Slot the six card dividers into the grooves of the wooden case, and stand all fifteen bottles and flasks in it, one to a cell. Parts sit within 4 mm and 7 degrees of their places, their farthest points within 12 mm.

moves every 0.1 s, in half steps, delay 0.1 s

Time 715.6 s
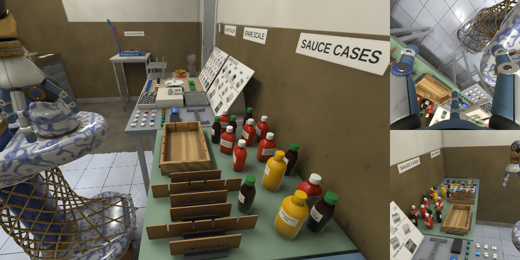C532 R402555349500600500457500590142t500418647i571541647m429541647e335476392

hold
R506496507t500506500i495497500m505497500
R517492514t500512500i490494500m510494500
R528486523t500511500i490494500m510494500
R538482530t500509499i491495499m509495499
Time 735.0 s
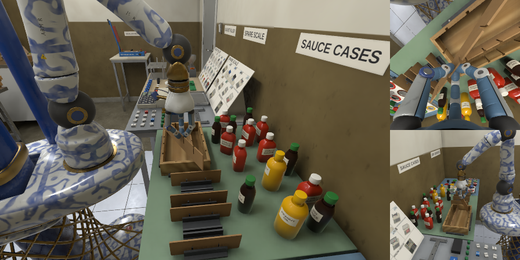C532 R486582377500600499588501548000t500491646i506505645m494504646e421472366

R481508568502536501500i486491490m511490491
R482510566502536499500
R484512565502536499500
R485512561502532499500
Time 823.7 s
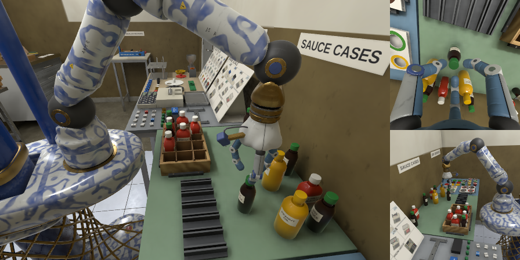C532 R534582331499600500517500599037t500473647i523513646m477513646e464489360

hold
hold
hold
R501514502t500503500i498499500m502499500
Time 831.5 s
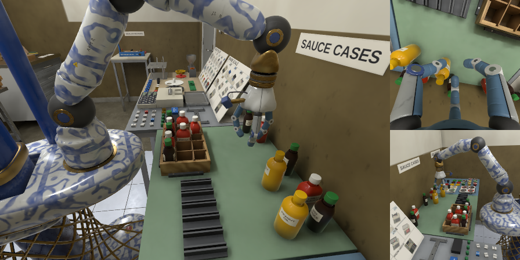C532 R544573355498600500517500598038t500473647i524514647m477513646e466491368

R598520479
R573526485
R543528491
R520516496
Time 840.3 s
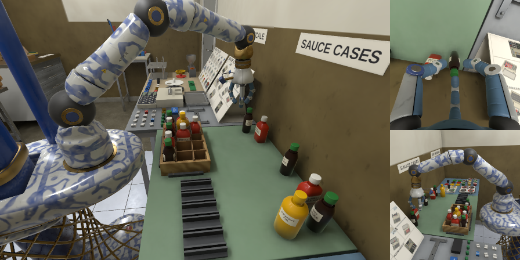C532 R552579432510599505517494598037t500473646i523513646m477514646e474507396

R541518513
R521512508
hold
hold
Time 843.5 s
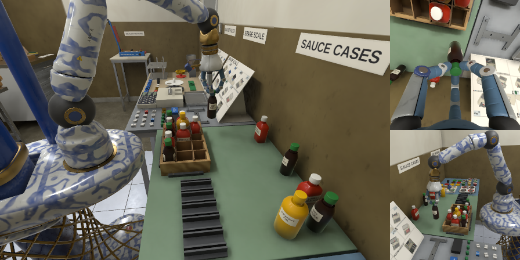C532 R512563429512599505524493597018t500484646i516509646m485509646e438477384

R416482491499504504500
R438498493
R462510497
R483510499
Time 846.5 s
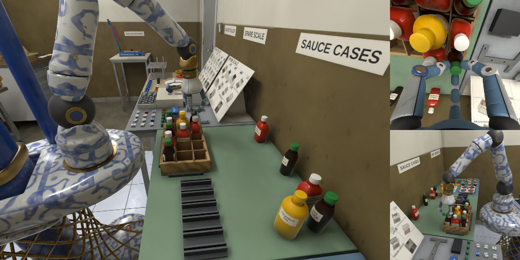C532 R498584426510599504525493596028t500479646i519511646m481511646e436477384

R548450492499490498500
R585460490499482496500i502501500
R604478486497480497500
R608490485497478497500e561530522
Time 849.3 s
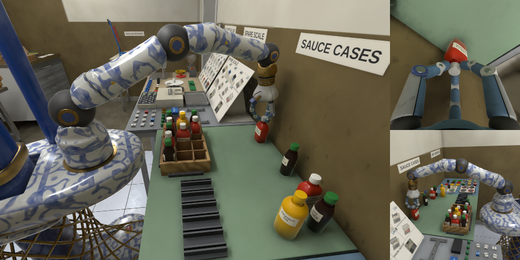C532 R571589417517598505474499597022t500481647i516509647m484510647e483516389

Rt500501500i499499500m501499499
Rt500506498i494496497m508496496
Rt500511496i489494494m514493493
R500496500m513493494
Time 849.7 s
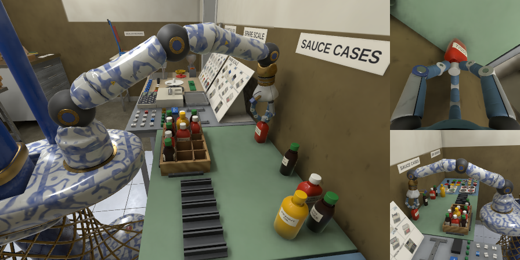C532 R571589417517598505474499597019t500482647i515509646m485509646e483516389

R498492499
R485480492m511493494
R466468485i489493494m511492494
R440462474499500502500t500511495i487492493m513491493
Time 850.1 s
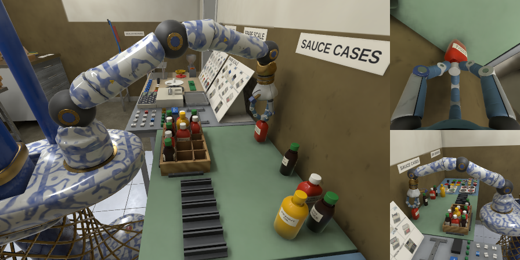C532 R568585415517598505474499597019t500482647i514508646m485509646e480510387

R416462464t500512494i486492491m515490492
R406466459t500513494i485491491m515490491
R401468456
R400470457499500504500
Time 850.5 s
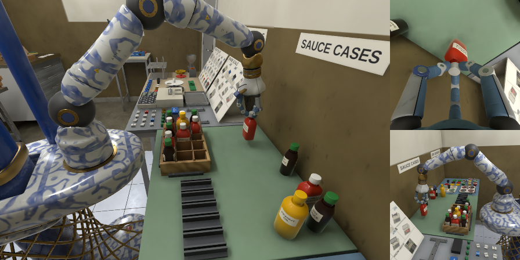C532 R549579407517598505474499597018t500482646i514508646m485509646e465491381

R400470457
R400472457499500504500
R401474456499500504500
R401476456
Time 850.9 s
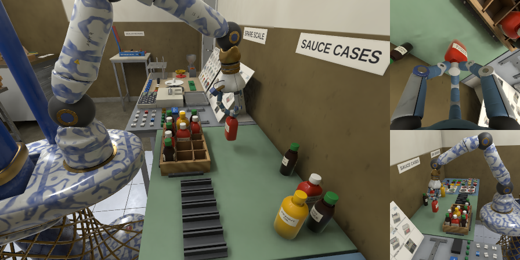C532 R528573398515599505474499597018t500482646i514508646m485509646e446479375

R400476457499500504500
R402480458
R409486460499500504500
R430498469
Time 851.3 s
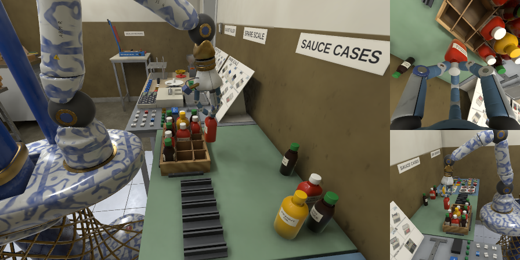C532 R507569389514599505474499597018t500482646i514508646m485509646e427473369

R456506480499500504500
R481506491
R493502498499500502500
hold
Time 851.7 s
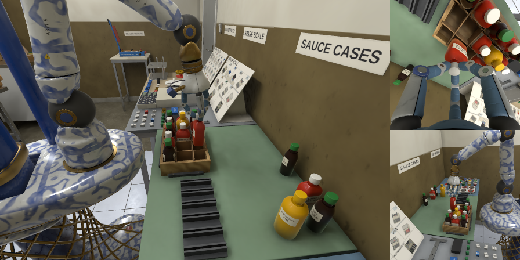C532 R501570387513599505474499597018t500482646i514508646m485509646e422472368

hold
R500504500498502499500
R499512502497504497500
R499518502
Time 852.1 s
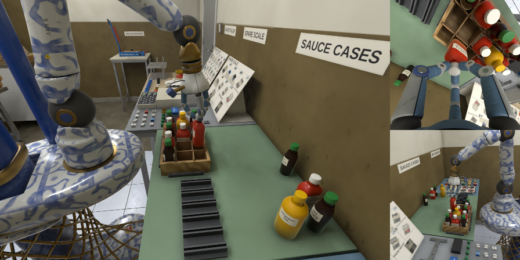C532 R501572387514599503476500597018t500482646i514508646m485509646e422472368

R500524500
R500534500
R500544500
R500548500
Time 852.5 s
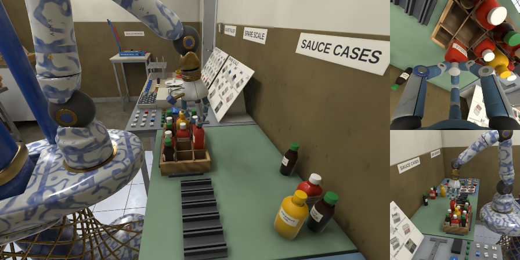C532 R501579387514599503476501597018t500482646i514508646m485509646e426472369

R500546500m514490492
R499534498
R500520500
hold
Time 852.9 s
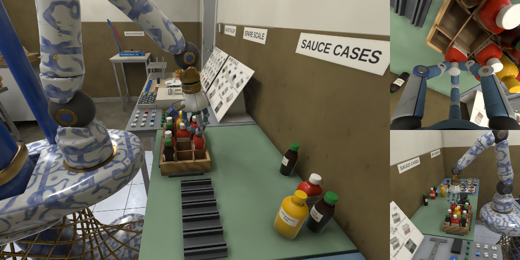C532 R501587387514599503476501597018t500482646i514508646m485509646e431473370

R498502501
hold
hold
R502500499t500510495i489493494m511492494
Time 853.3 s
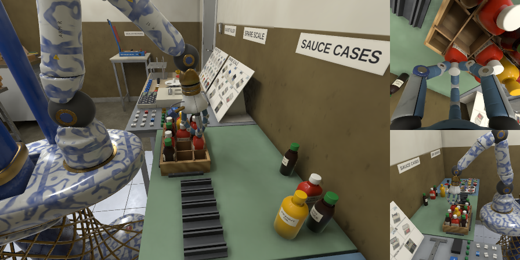C532 R501587387514599503476501597018t500482646i514508646m485509646e431473370

R502502499t500503498i496498498m504497498
Rt500499500i501500500m499500500
Rt500499500i501501500m499501500
Rt500498500i502501500m499501500
R500498500t500498500i502501500m498501500
R501476498t500494500i505503500m495503500
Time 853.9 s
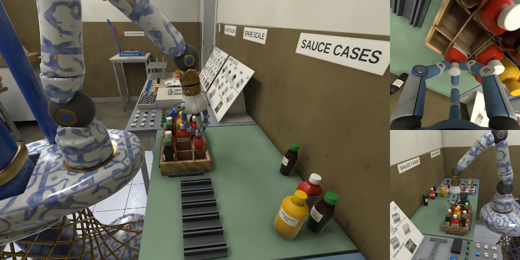C532 R501588387514599503476501597023t500480646i516510646m484510647e431474370

R508454493t500494500i508504500m493503500
R532448476499504498500
R560454457499508498500i504502500
R580468445500510500500t500499500i501501500m499501500
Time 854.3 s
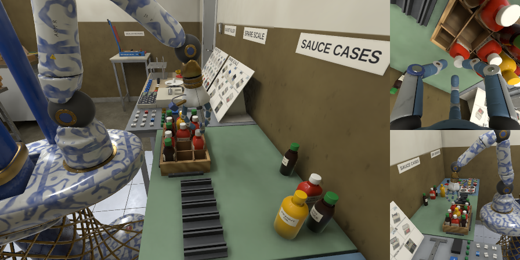C532 R506579383515599502478501598037t500474646i523513646m477513647e430473369

R584482440500512500500
R586494439499512498500
R586500439499510496500
R588504438499510496500
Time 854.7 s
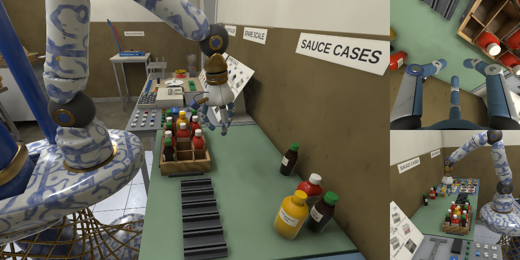C532 R524575371515599501486501599038t500473646i524514646m477513647e444477368

R588506437499512496500
R586508439499512496500
R584510440499512496500e571542492
R586510439499512496500
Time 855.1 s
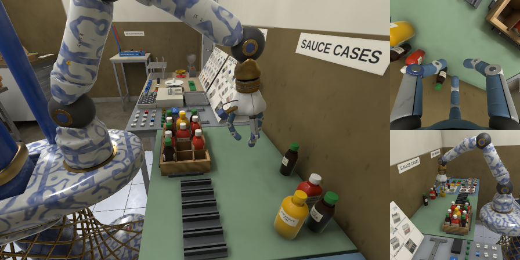C532 R542577358516599500494501600038t500473646i524514646m477513647e459485365

R589510440499510496500
R588512438499510496500
R585514441499512496500
R583514442499512496500
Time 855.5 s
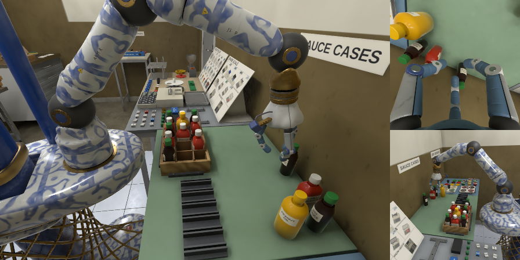C532 R563579343517599498503502600038t500473646i524514646m477513647e475499360

R576516446499510496500
R559516460499508496500
R539516476
R519508488499502498500
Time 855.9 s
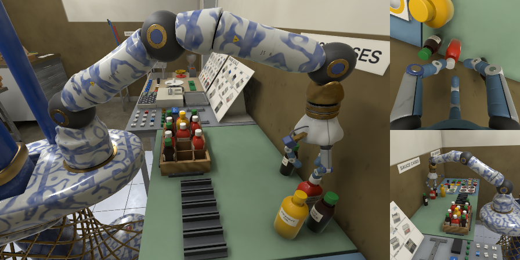C532 R575582335518598497508502600038t500473646i524514646m477513647e485514355

hold
hold
hold
hold
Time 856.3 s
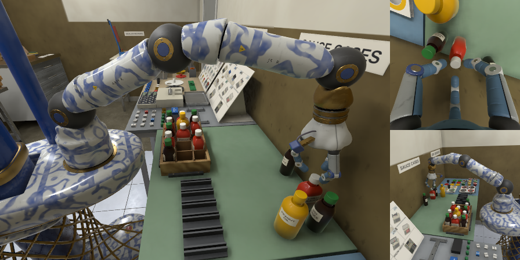C532 R576583334518598496509502600038t500473646i524514646m477513647e486515354

R502514499t500502500i498499500m502499500
R504526499t500505500i496498500m504498500
R502526499
R500518500t500505500i496498500m504497500
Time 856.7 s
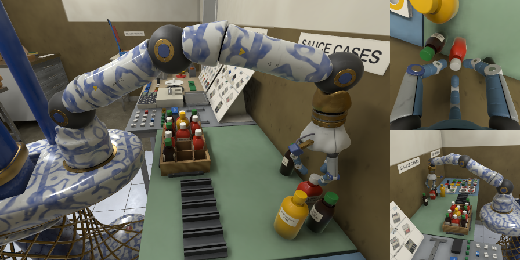C532 R577587334518598496509502600033t500476646i522513646m479512647e486517354

R500512500t500505500i496498500m504497500
Rt500505500i496497500m504497500
R500502500t500505500i496497500m504498500
Rt500505500i496497500m505498500
